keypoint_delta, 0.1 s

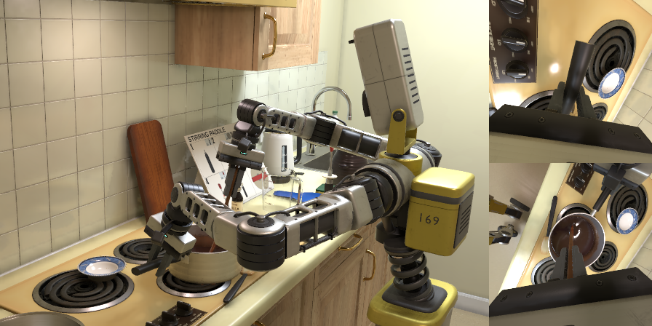R -19 436 1396, -23 97 -12, -95 -25 -19, 9. L -186 581 1246, -37 91 19, -77 -41 49, 23. Base. Camera 673, 1 25 97, 100 -4 0

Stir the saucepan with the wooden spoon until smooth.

R521496513505499504521506507 L500500500503503497495498503 B500500500
